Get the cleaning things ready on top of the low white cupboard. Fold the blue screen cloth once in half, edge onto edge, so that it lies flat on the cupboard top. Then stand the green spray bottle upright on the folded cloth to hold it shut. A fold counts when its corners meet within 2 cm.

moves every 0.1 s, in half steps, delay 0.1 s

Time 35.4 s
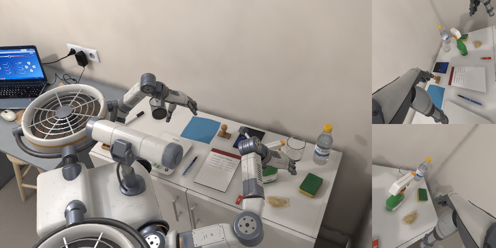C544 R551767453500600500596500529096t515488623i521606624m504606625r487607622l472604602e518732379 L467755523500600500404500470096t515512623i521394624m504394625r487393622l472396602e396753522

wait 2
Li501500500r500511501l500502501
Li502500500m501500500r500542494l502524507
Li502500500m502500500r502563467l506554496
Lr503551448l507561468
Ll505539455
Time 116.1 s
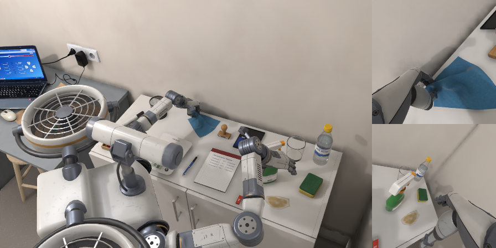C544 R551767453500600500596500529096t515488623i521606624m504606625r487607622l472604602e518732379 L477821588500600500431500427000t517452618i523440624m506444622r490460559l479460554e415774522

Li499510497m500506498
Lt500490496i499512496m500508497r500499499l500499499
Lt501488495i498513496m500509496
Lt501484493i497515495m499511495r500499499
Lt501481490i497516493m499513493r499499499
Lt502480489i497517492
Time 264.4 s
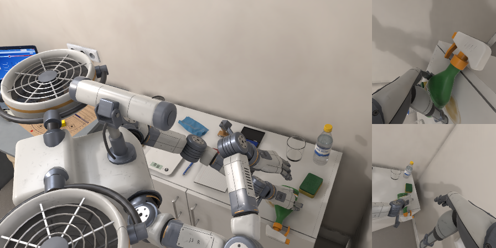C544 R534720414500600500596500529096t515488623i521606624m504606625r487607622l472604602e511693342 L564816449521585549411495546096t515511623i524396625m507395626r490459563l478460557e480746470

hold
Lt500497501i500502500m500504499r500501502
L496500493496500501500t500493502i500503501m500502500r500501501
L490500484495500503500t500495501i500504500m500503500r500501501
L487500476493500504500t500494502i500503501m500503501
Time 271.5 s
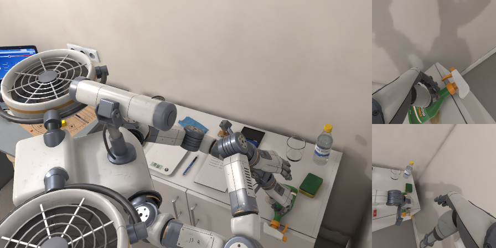C544 R534720414500600500596500529096t515488623i521606624m504606625r487607622l472604602e511693342 L554806435498600506413495549000t515461624i524445626m506447625r490460566l479461560e479744480

L500502500502500498500t500509500i500491500m500491500
L500504500503502495500t500502500i500498500m500498500
L500504500503502495500t500509500i500491500m500491500
L500502502503500495500t500502500i500499500m500499500
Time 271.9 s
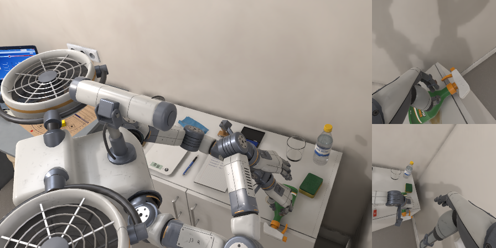C544 R534720414500600500596500529096t515488623i521606624m504606625r487607622l472604602e511693342 L555806435500600507413496549016t515468624i524438626m507438625r490460566l479461560e478744480

L498502502503500495500t500509500i500492500m500492500
L498504502t500502500i500499500m500499500
L500504500504502497500t500509500i500491500m500491500
L502502500503502495500t500501500i500499500m500499500
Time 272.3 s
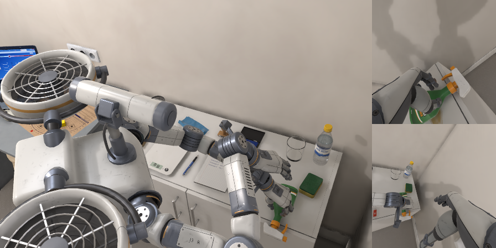C544 R534720414500600500596500529096t515488623i521606624m504606625r487607622l472604602e511693342 L555807436503599510413498550028t515475624i524432626m507432625r490460566l479461560e477745481

L502502498503500495500t500508500i500491500m500491500
L500504500504500497500t500501500i500499500m500499500
L498504500504502497500t500507500i500493500m500493500
L498506502503502495500
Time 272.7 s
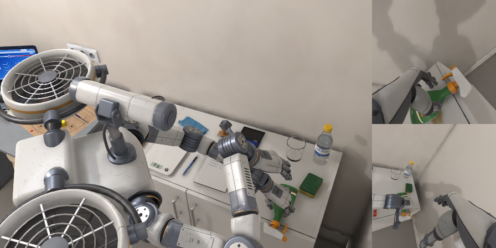C544 R534720414500600500596500529096t515488623i521606624m504606625r487607622l472604602e511693342 L555808436505599512413499550040t515481624i524425626m507425625r490460566l479461560e477746481

L500516502
L500528500
L500534500
L500536502
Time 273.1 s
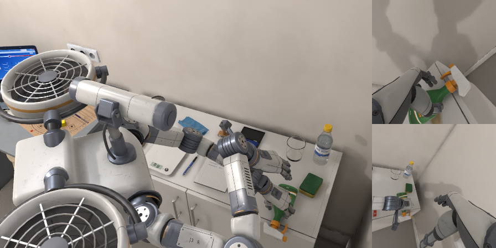C544 R534720414500600500596500529096t515488623i521606624m504606625r487607622l472604602e511693342 L555811436508599513414500551049t515485624i524421626m507421625r490460566l479461560e476747480

L500532502
L500526500
L500520500
L500516500
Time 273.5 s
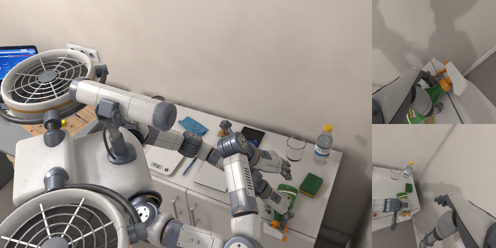C544 R534720414500600500596500529096t515488623i521606624m504606625r487607622l472604602e511693342 L555818436507599513414500551049t515485624i524421626m507421625r490460566l479461560e476749477

L500512500
L500510500
L498510502502500500500
Li500498500
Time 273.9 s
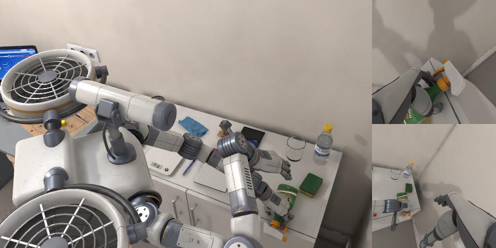C544 R534720414500600500596500529096t515488623i521606624m504606625r487607622l472604602e511693342 L555820436508599513414501551048t515485624i524422625m507421625r490460566l479461560e476749475

Li500497500
hold
Lt500498500i500499500m500502500
L498502502t501495499i500501500l500500499
L498496500t501490499i500504500m500505499r500500498l500500498
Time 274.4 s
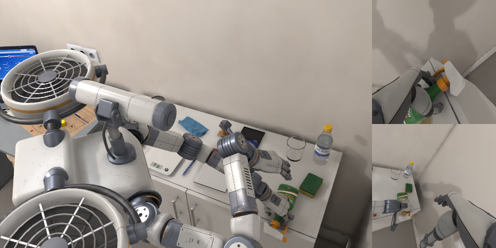C544 R534720414500600500596500529096t515488623i521606624m504606625r487607622l472604602e511693342 L555820436509599513414501551048t515485624i523423625m507421625r490460566l479461560e476749475

L500494500t501481497i500510499m499509498r500500497l501500497
L500494500t502473493i499515498m499514496r500500497
Lt499505501i500499501m500500501r500500499l501500500
Lt499513502r500500502l500500502
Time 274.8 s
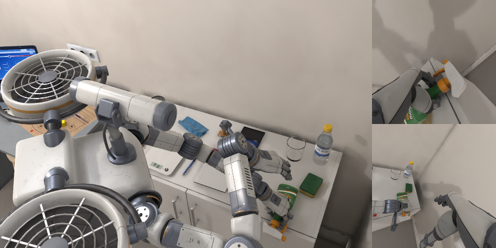C544 R534720414500600500596500529096t515488623i521606624m504606625r487607622l472604602e511693342 L555820436508599514414500551025t516469622i523431624m506428624r490460563l479461557e476749475

Lt499508502i501497501m500499501r500500503
Lt501487497i500508498m500507498r500500501l500499500
Lt503470491i499516496m499513495r500500497l500500498
Lt504466487i498517495m499517494r500500497
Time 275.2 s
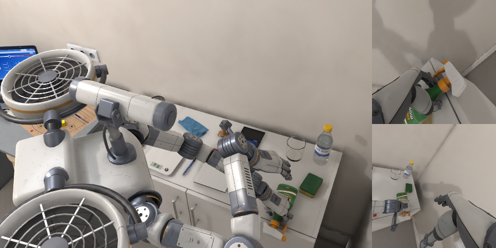C544 R534720414500600500596500529096t515488623i521606624m504606625r487607622l472604602e511693342 L555819436508599514414500551032t515476624i524429625m506427625r490460565l479461559e476749476

Lt502476491i498511497m499513495r500500497l501500497
Lt502476491i498512496m500514495r500500497
Lt502475491i499513496l501499498
Lt502474490i499514496m500516495r500500497l500500498
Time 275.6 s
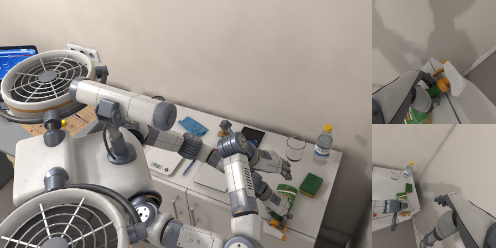C544 R534720414500600500596500529096t515488623i521606624m504606625r487607622l472604602e511693342 L555819436508599514414500551023t516469623i523433624m506429624r490460561l479461555e476749476

Lt502473489i499515496l500500498
Lt503472489m499517495r500499497l500500498
L500498500498500500500t503471488i498515496m499517494l500499498
L500494502496500503500t503470488
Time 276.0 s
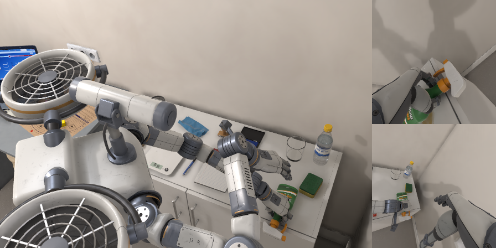C544 R534720414500600500596500529096t515488623i521606624m504606625r487607622l472604602e511693342 L555819436508599514414500551023t515469623i524434625m507430625r491460558l479460553e476749475

L501490504493500506500r499499499l500499499
L501486504489500506500
L501480504485500507500
L500474502484500510500i498515495r500498499l500499499
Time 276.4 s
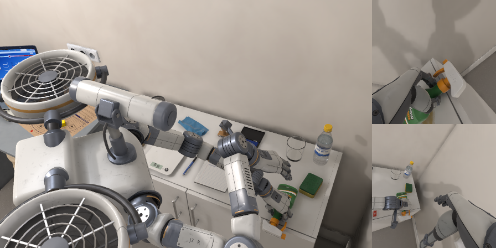C544 R534720414500600500596500529096t515488623i521606624m504606625r487607622l472604602e511693342 L555817436504600507414499551023t515469623i523434625m507430625r490459557l478459552e476748477

L498472502482500510500
L499474504482500510500
L501476504484500510500
L501480504488500511500
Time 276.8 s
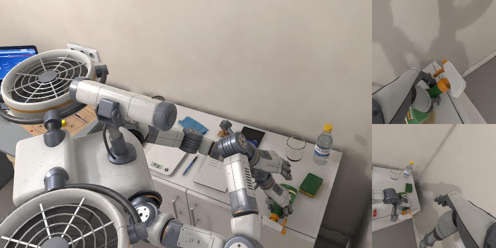C544 R534720414500600500596500529096t515488623i521606624m504606625r487607622l472604602e511693342 L554812437496600494414500551022t515469623i523434625m507430625r490457556l478458551e477746480

L500484502489500508500
L500488502493498504500
L498492500496500503500
hold
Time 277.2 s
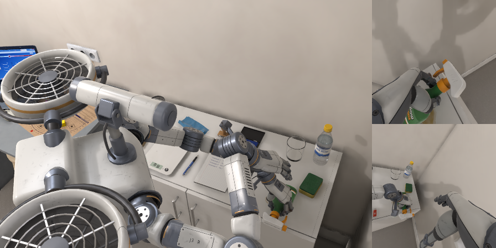C544 R534720414500600500596500529096t515488623i521606624m504606625r487607622l472604602e511693342 L554809437491599487414499551022t515469623i523434625m507430625r490457556l478458551e478745480

L500498500500500500500
hold
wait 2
L503494504496496501500
L505488505493494504500
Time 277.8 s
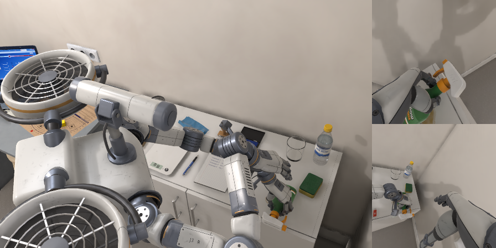C544 R534720414500600500596500529096t515488623i521606624m504606625r487607622l472604602e511693342 L554809437490599487414498551022t515469623i523434625m507430625r490457556l478458551e478745480

L506482511485490507500
L509474512480484510500
L510472518476480511500
L511470522474478512500
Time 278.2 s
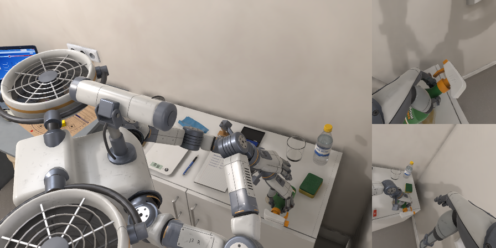C544 R534720414500600500596500529096t515488623i521606624m504606625r487607622l472604602e511693342 L555806438487596476411499545022t514469623i523434625m507430625r490457556l478458551e478744481

L510472529471478510500
L510472529471476508500t506470488m498518493
L509476531473476508500
L507478533473476508500
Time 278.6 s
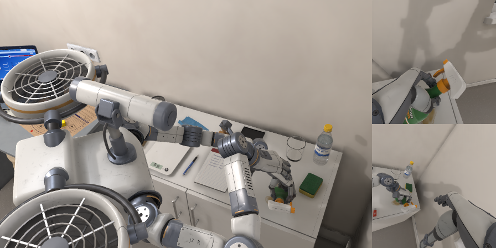C544 R534720414500600500596500529096t515488623i521606624m504606625r487607622l472604602e511693342 L557800443485588454405499530022t514469623i523434625m507430625r490457556l478458551e477744484

L505480536473474506500
L502482538474474503500
L500484539474474503500
L498486541474472501500e471516529
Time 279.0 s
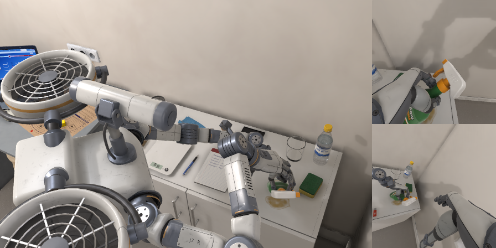C544 R534720414500600500596500529096t515488623i521606624m504606625r487607622l472604602e511693342 L559795450492576435401499512022t515469623i523434625m507430625r490457556l478458551e474746488

L498488541475472499500e465516530
L494490542475472499500
L491490543475472499500
L487490544477472497500
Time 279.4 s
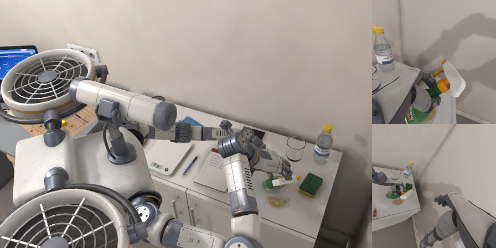C544 R534720414500600500596500529096t515488623i521606624m504606625r487607622l472604602e511693342 L559792459506562422400499491022t515470624i523434625m506430625r490457556l478458551e466750494

L485492544478472494500
L480494543478470492500
L477494546480470492500
L471492547480470492500
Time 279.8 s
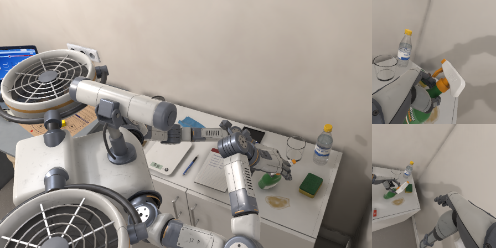C544 R534720414500600500596500529096t515488623i521606624m504606625r487607622l472604602e511693342 L557790469526547416405499470022t515470624i523434625m506430625r490457556l478458551e455755498

L462482553482470492500
L453472557484472491500
L440464564486472491500t504472487i499513496m499517493
L437462562488472492500t501488495i499512497m500505500
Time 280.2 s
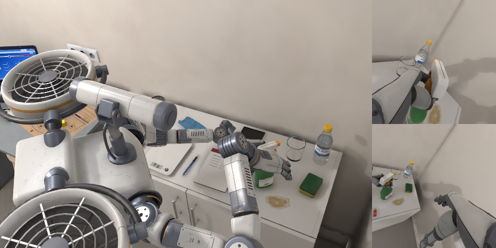C544 R534720414500600500596500529096t515488623i521606624m504606625r487607622l472604602e511693342 L550786481548533419414499449000t517452618i522443622m506444620r490457556l478458551e440760501

L461472537495482495500m500504499
L486486511t501488495m500504499
Lt502485493i498513495m500505498e501498504
L502496500
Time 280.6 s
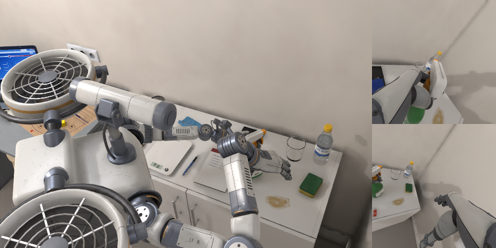C544 R534720414500600500596500529096t515488623i521606624m504606625r487607622l472604602e511693342 L541781490560528425422499438000t516453619i523443623m506447620r490457556l478458551e427759504

Lt502484493i498513495
L495494505500498498500
L472482530495488495500i498514495m500505498
L442468555492476493500
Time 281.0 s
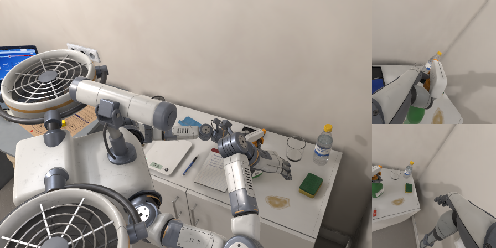C544 R534720414500600500596500529096t515488623i521606624m504606625r487607622l472604602e511693342 L541780490560527425422499437000t516453619i523444623m506448620r490457556l478458551e427759504

L426464567492468493500t502483492
L426470567492468493500
L428480566494466493500
L428486564497464495500
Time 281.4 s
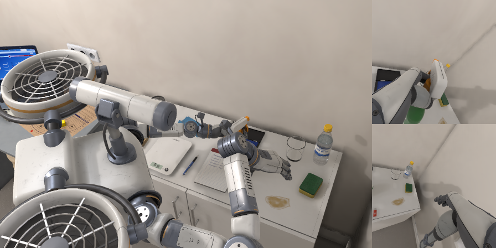C544 R534720414500600500596500529096t515488623i521606624m504606625r487607622l472604602e511693342 L527774504576520438437498422000t516453620i524444623m506449621r490457556l478458551e410755506

L426488565499464496500
L428490564499464496500e441496463
L428494566499462496500e447504454
L428496568499462496500e455500460
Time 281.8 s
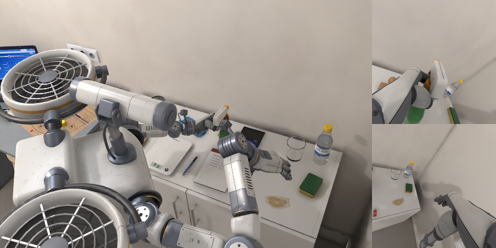C544 R534720414500600500596500529096t515488623i521606624m504606625r487607622l472604602e511693342 L510771522592516464464499407000t516453620i524444623m506449621r490457556l478458551e393752499

L433498571499462496500e465496471
L437502572499462496500e475496477
L442506575500462498500t501483493i497515495m499505498e485496487
L447508579500462500500e492498493
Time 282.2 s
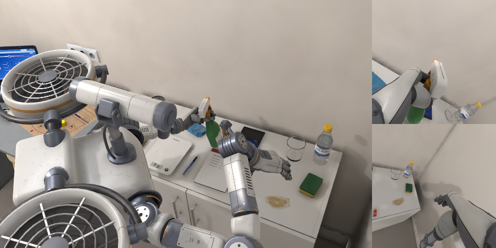C544 R534720414500600500596500529096t515488623i521606624m504606625r487607622l472604602e511693342 L498771536598514488488499401000t516453620i524444623m506449621r490457556l478458551e388752494

L449508580500462500500
L453510577500462500500
L459510570502464500500t502481491i496516493m500505497
L465514567500468500500
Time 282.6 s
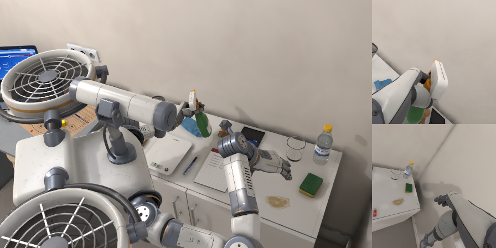C544 R534720414500600500596500529096t515488623i521606624m504606625r487607622l472604602e511693342 L486773554598514516516498401000t516454621i524444624m505449621r490457556l478458551e387752493

L473520559500472500500
L480524553500476502500
L487526544500480502500
L489522537500484500500
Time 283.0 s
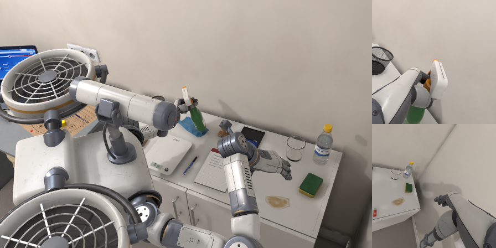C544 R534720414500600500596500529096t515488623i521606624m504606625r487607622l472604602e511693342 L480778568592514536536498407000t515454621i523444624m505450621r490457556l478458551e392756493

L493516526500488500500
L495510517500492500500
hold
L498498502500498500500t501482492
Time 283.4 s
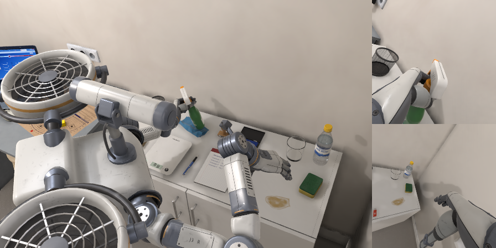C544 R534720414500600500596500529096t515488623i521606624m504606625r487607622l472604602e511693342 L478783575589514544545498411000t515454621i523444624m505450621r490457556l478458551e397759493

hold
L500498500
hold
L500496498
L497494496
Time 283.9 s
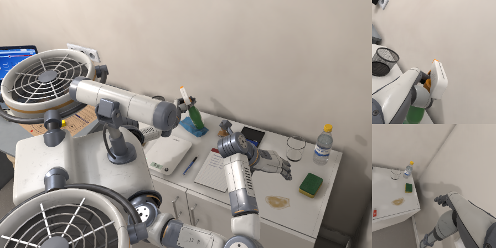C544 R534720414500600500596500529096t515488623i521606624m504606625r487607622l472604602e511693342 L478783575588514545546498411000t515454621i523444624m505450621r490457556l478458551e398759493

L495492497
L495492495500498502500
L492492493500494502500
L490494492500494500500
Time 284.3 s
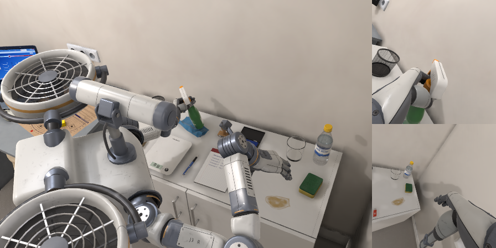C544 R534720414500600500596500529096t515488623i521606624m504606625r487607622l472604602e511693342 L477782574587515546547499412000t515454621i523444624m505450621r490457556l478458551e396759493

L490496490500492500500
L488498490500490500500
L490500490500490500500
L490498490500490500500
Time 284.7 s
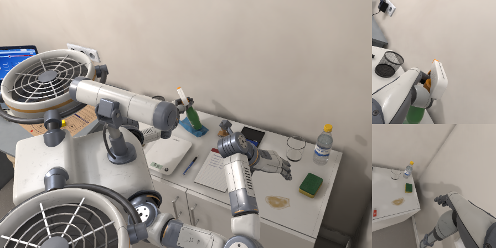C544 R534720414500600500596500529096t515488623i521606624m504606625r487607622l472604602e511693342 L475781573585515551552498414000t515454621i523444624m505450621r490457556l478458551e396759491

L492498491500490500500
L492498493500492500500
L495498495
L497498496502496500500t500483492
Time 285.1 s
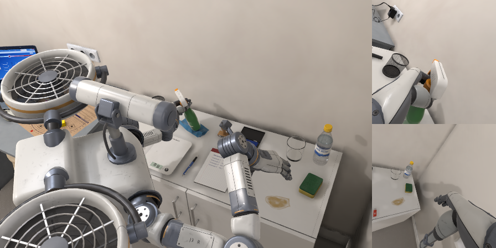C544 R534720414500600500596500529096t515488623i521606624m504606625r487607622l472604602e511693342 L473781571581515557558498418000t515454621i523444623m505450621r490457556l478458551e396761488

L498498498
L500498498500500500500
hold
hold
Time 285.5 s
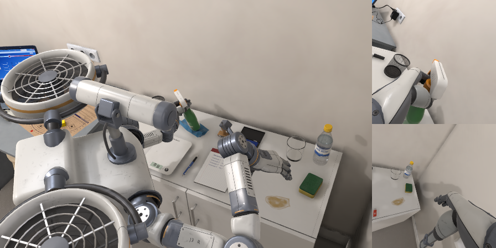C544 R534720414500600500596500529096t515488623i521606624m504606625r487607622l472604602e511693342 L472782571580514558559499419000t515454621i523445623m505450621r490457556l478458551e396761487

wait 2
L500500500
L500504500
L500506500
L502508500
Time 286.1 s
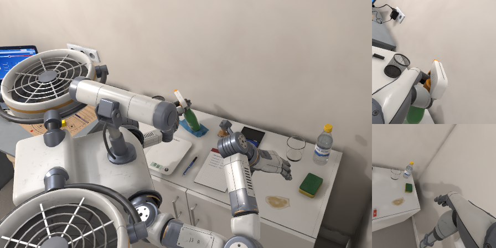C544 R534720414500600500596500529096t515488623i521606624m504606625r487607622l472604602e511693342 L472782571580514558559499419000t515454621i523445623m505450621r490457556l478458551e396761487

L504508501498500502500
L504506501497500505500
L507504503497500507500
L509502504496500509500
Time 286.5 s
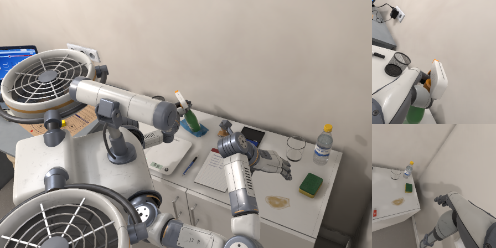C544 R534720414500600500596500529096t515488623i521606624m504606625r487607622l472604602e511693342 L473784571580517558559499419000t515454621i523445623m505450621r490457556l478458551e398762488

L514500507496500511500
L514500507494500511500
L514500507494498511500t499484493i498516493
L516500507494500511500
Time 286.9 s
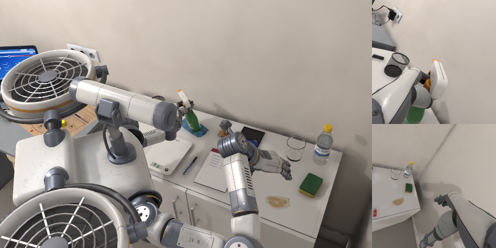C544 R534720414500600500596500529096t515488623i521606624m504606625r487607622l472604602e511693342 L476785573578524557559500419000t515454621i523445623m505450621r490457556l478458551e399761491

L514500507495500513500
L512500508494500511500t500483492i495512495
L513500505496500511500
L511500506496500511500
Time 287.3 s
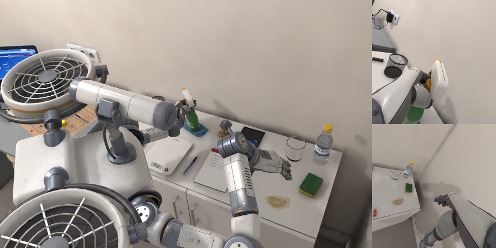C544 R534720414500600500596500529096t515488623i521606624m504606625r487607622l472604602e511693342 L479786574576533556559501419000t515454621i525446623m505450621r490457556l478458551e401760495

L509498504496500509500t500483493i497514494
L507498503
L504498501498500502500
hold
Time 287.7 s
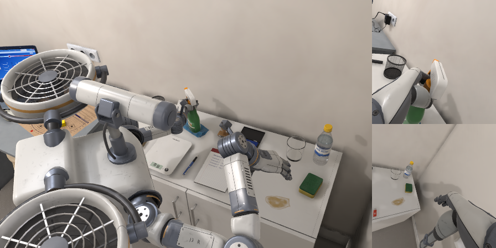C544 R534720414500600500596500529096t515488623i521606624m504606625r487607622l472604602e511693342 L481787575574538555559503419000t515455621i523446623m505450621r490457556l478458551e403759497

hold
L498496498
hold
Lt499485493i497512495m500504498
L500500498504500497500t499488495i498511496m500502499
L502506498505500493500t499492497i498508497m500501499
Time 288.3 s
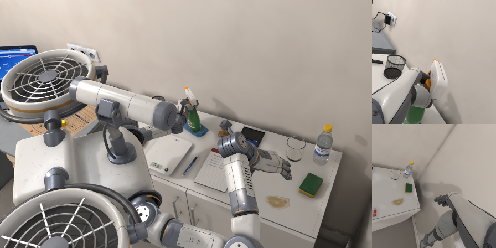C544 R534720414500600500596500529096t515488623i521606624m504606625r487607622l472604602e511693342 L481787575574539555559503419000t515455621i523446623m505450621r490457556l478458551e403759497

L502510498506500491500t500497499i500503499m500501499
L499512496508500490500t500501500i500499500m500499500
L501516496508500488500t500501500i500499500m500498500
L501520496506500489500m500499500
